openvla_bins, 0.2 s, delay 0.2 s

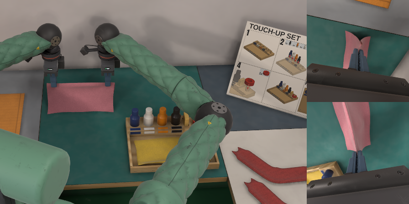R -171 -74 1919, -5 76 65, -8 -65 75, 2. L -370 -70 1901, -4 76 65, -7 -65 76, 2. Base. Camera 2127, 5 -76 -65

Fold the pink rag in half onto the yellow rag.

136 106 104 128 128 128 8 136 106 104 128 128 128 8 128 128 128
